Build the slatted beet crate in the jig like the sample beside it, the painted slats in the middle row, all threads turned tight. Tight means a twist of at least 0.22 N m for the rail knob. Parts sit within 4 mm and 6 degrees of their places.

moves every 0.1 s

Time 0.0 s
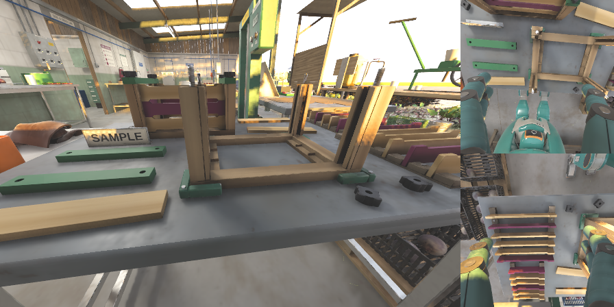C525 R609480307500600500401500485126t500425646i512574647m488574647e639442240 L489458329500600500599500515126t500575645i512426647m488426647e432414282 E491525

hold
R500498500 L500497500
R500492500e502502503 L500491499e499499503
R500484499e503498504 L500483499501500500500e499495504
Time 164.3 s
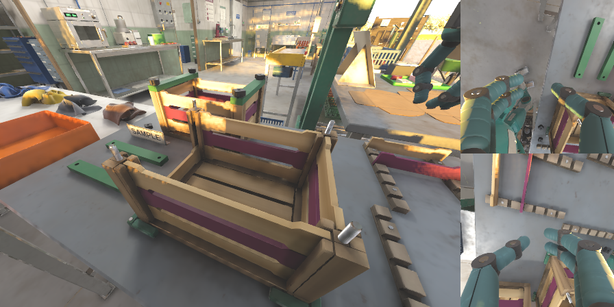C538 R601523319498599489483489402020t500481645i512518647m488518646e630457257 L415510268500600500529500596039t500529645i512473646m488472647e367438212 E495538

R549516497500514500500
R544526498500513500500
R534537498500510500500
R523545499500507500500e500513501
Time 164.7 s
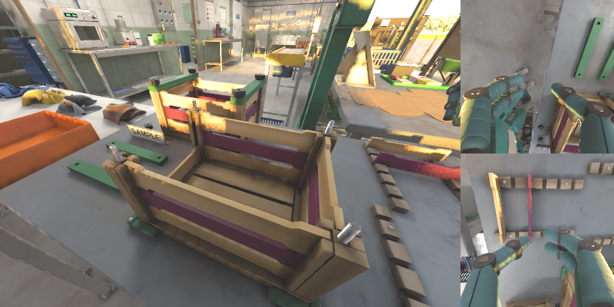C538 R620534317496599490464489407020t500481645i512518647m488518646e633460252 L415510268500600500529500596039t500529645i512473646m488472647e367438213 E495538

R513545499500504499500
R505537500
R501522500
R500506500501500500500
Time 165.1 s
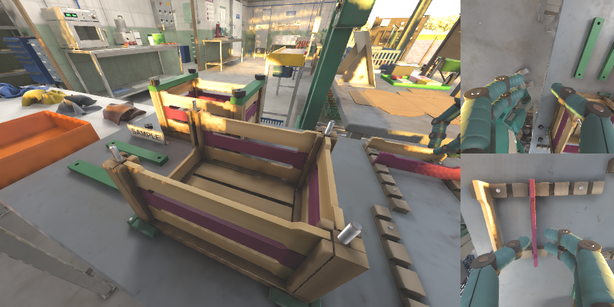C538 R624550317496599489461489409020t500481645i512518647m488518646e632466254 L415511268500600500529500596039t500529645i512473646m488472647e367438212 E495538

hold
hold
R499509500500501500500
R499518500
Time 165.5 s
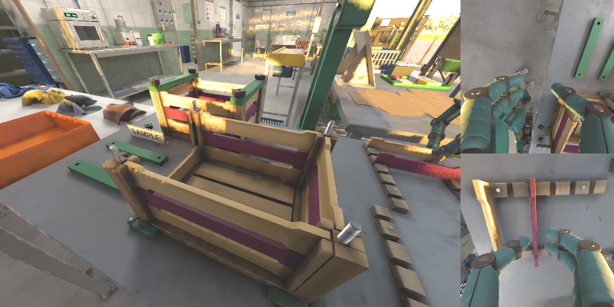C538 R624551317496599490460490409020t500481645i512518647m488518646e632466254 L415511268500600500529500596039t500529645i512473646m488472647e367438213 E495538

R499521500500501500500
R500519500500501500500t500504500i500496500m500497500
R500518500i500495500m500496500
R500515500t500504500i500495500m500496500
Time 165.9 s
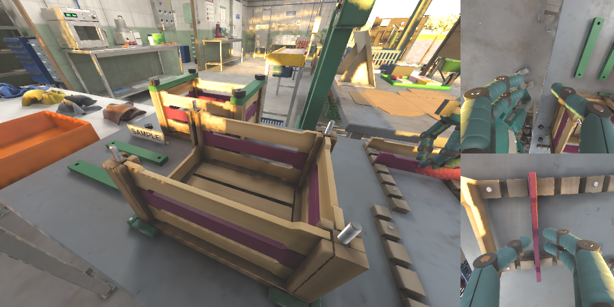C538 R623559317496599490459489409015t500483645i512515647m488516646e631471256 L415511268500600500529500596039t500529645i512473646m488472647e367438213 E495538

R500509500t500504500i500495500m500496500
R500503500t500504500i500495500m500496500
Rt500504500i500495500m500496500
Rt500504500i500495500m500496500
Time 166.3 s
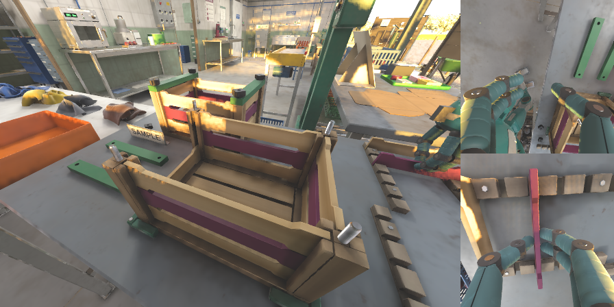C538 R623562317496599490459489409006t500487645i512510647m488512646e631472256 L415510268500600500529500596039t500529645i512473646m488472647e367438212 E495538

Rt500499500i500500499m500496500
Ri500500499m500495500
R500498500t500512495i500490496m500492497
R500488500t500525487i500481491m500485492
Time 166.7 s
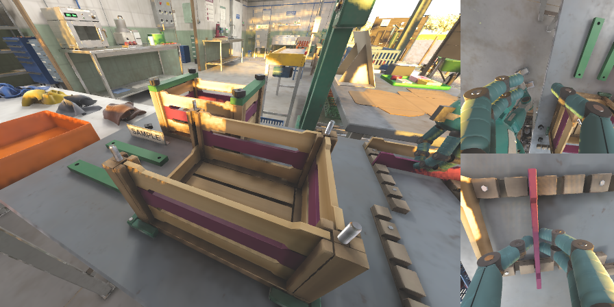C538 R623562317496599490459489409004t500487645i512509646m488508647e631472256 L415511268500600500529500596039t500529645i512473646m488472647e367438213 E495538

R500475500t500532480i500475487m500479487
R500464501m500478488
R499458500t500529482m500478488
R495452500500498500500i500475487
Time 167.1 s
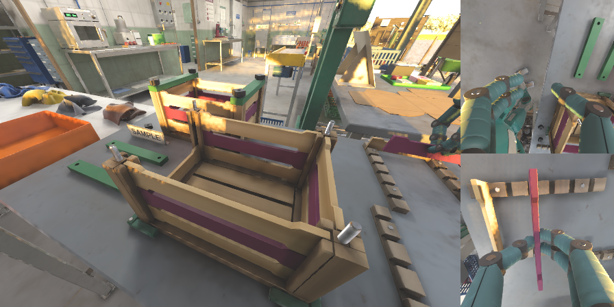C538 R623547317496599491459490409001t500490644i512508646m488508646e633465253 L415510268500600500529500596039t500529645i512473646m488472647e367438212 E495538

R490448500500496500500
R481449499499494500500
R473453498499492500500
R464461498500489500500
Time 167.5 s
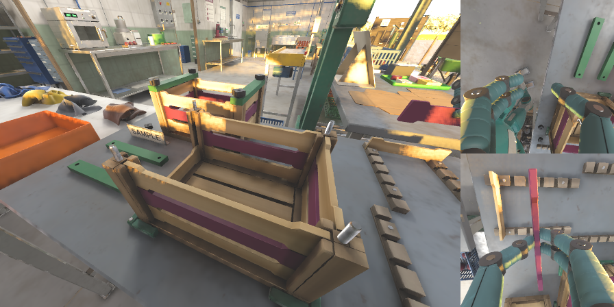C538 R615525317497599490467489406001t500490644i512508646m488508646e633456252 L415511268500600500529500596039t500529645i512473646m488472647e367438213 E495538

R457468498500487500500
R451478498499485500500
R448485498499484500500e488499519
R446493497500484501500e486501522
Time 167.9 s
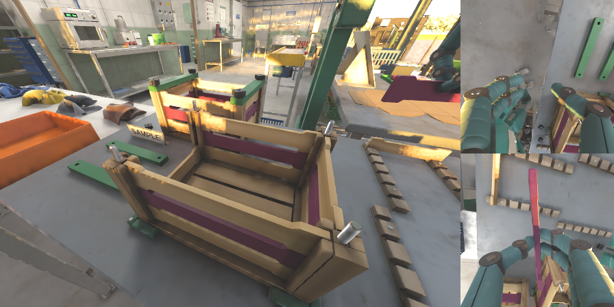C538 R595515316500599489489489401001t500490644i512508646m488508646e630454257 L415511268500600500529500596039t500529645i512473646m488472647e367438213 E495538

R445497497500484501500
R444500497499483500500
R444498498500483500500
R445500497500483501500
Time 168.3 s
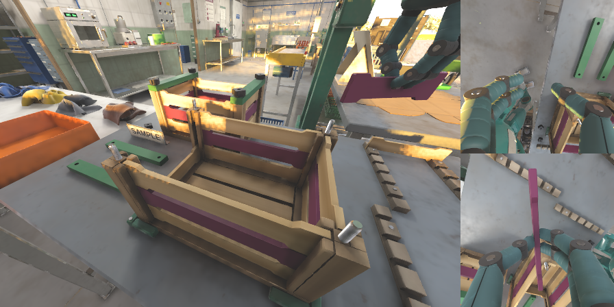C538 R570514316502599489514489402001t500490644i512508646m488508646e621457269 L415510268500600500529500596039t500529645i512473646m488472647e367438212 E495538

R445500496500484501500
R445500497500484500500
R445500497500483500500
R445500497500483500500
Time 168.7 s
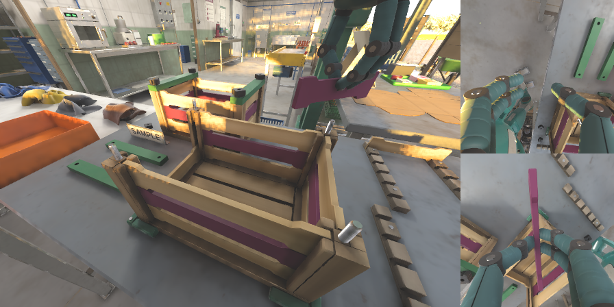C538 R546514315505599490538489408001t500490644i512508646m488508646e606460282 L415510268500600500529500596039t500529645i512473646m488472647e367438213 E495538

R445500497500483501500e457501523
R445500497500484501500
R445500497500484500500
R445501497500483500500
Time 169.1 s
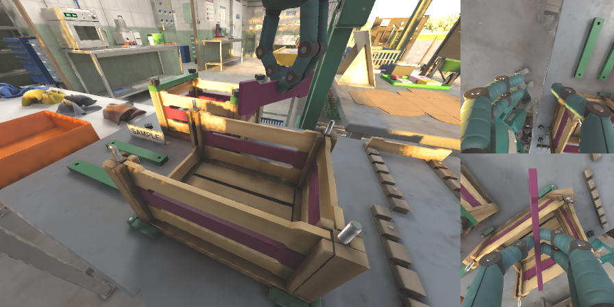C538 R522514314507599491560489421001t500490644i512508646m488508646e586461292 L415510268500600500529500596039t500529645i512473646m488472647e367438213 E495538

R445500497500483500500
R446500496501483501500
R445500496501484501500
R445500497500484500500
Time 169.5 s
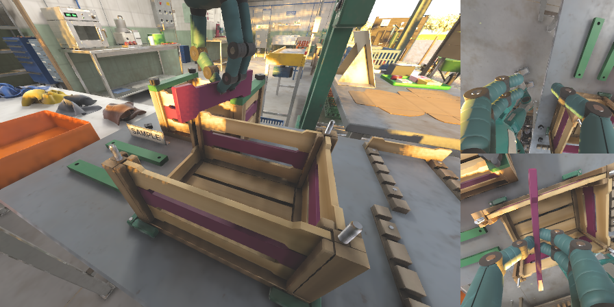C538 R497514313509599493578489439001t500490644i512508646m488508646e563461295 L415510268500600500529500596039t500529645i512473646m488472647e367438213 E495538

R446501497500484500500t500528483i500474486
R453503497501485501500
R462505498501488501500
R479504499500493501500
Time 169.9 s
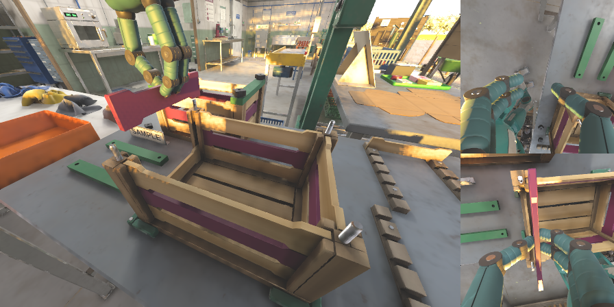C538 R479515312510599495589489456001t500490644i512508646m488508646e541460293 L415510268500600500529500596039t500529645i512473646m488472647e367438213 E495538

hold
R500500500
hold
R500500500
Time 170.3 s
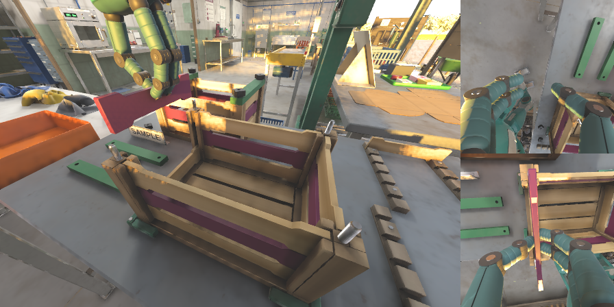C538 R475516312509599495591489460001t500490644i512508646m488508646e540461292 L415510268500600500529500596039t500529645i512473646m488472647e367438213 E495538

hold
hold
R500506500503501498500
R500511499505502497500
R499514499505502497500
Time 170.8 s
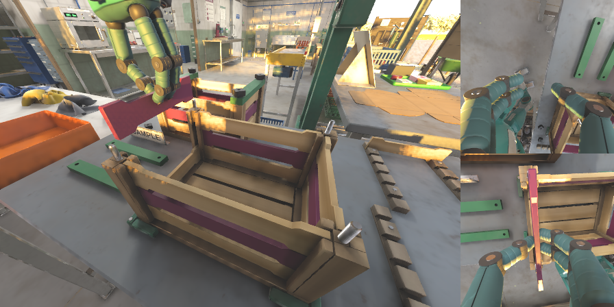C538 R475518312512599499590489458001t500490644i512508646m488508646e539461292 L415510268500600500529500596039t500529645i512473646m488472647e367438212 E495538

R499514499505501497500
R500512499
R500509499
R499508498501499500500
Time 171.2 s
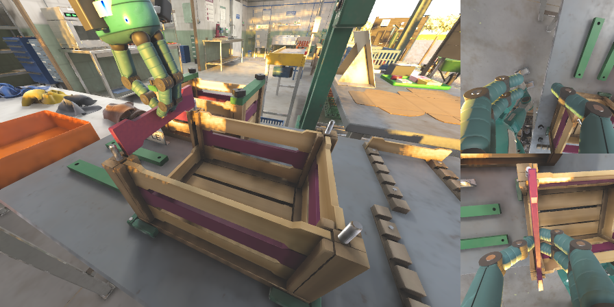C538 R475523312515599503589488456001t500490644i512508646m488508646e538463292 L415510268500600500529500596039t500529645i512473646m488472647e367438213 E495538

R497507497501498500500
R497507498499499500500
R499507499498500501500
R501505498499502501500
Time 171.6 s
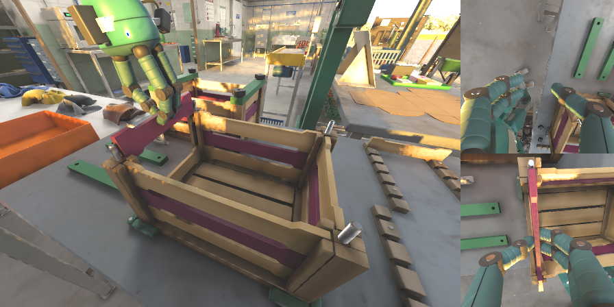C538 R474527312514599503590488458001t500490644i512508646m488508646e537465292 L415510268500600500529500596039t500529645i512473646m488472647e367438212 E495538

R502503497499504501500
R502506500496502502500
R501513503493499502500
R501523502495498502500
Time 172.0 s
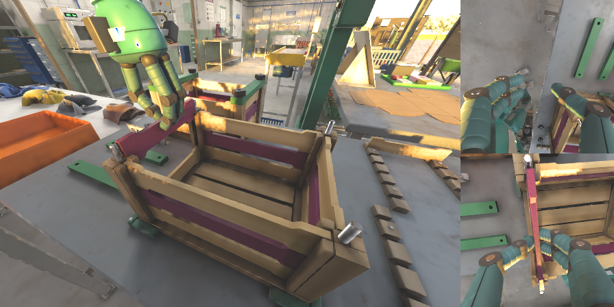C538 R475530312512599497589488456001t500490644i512508646m488509646e538468292 L415510268500600500529500596039t500529645i512473646m488472647e367438213 E495538

R501531501
R500532500500500500500
R500530500t500522489i500480490m500483492
R500524500t500508497i500493497m500494498
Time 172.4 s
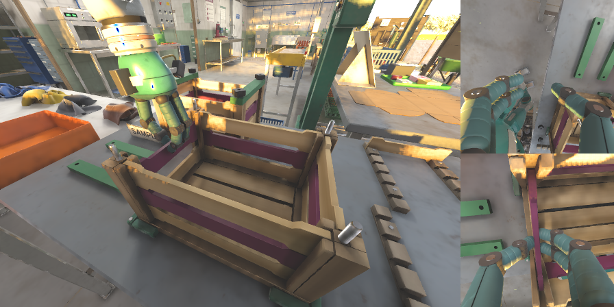C538 R475543312511599496590488457001t500490645i512508646m488509646e538475291 L415510268500600500529500596039t500529645i512473646m488472647e367438213 E495538

R500516500t500499500i500501500m500501500
R500508500t500498500i500502500m500502500
Rt500497499i500503499m500503499
Rt500496500i500504500m500504500
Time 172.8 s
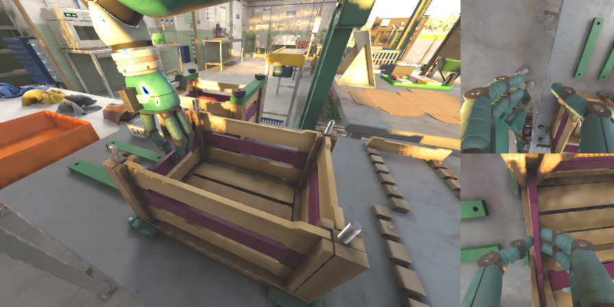C538 R475548312511599496590488457007t500487645i512510646m488511646e537477290 L415510268500600500529500596039t500529645i512473646m488472647e367438212 E495538

Rt500495500i500507500m500505500
Rt500497500
R501496500t500498500m500503500
R501483500
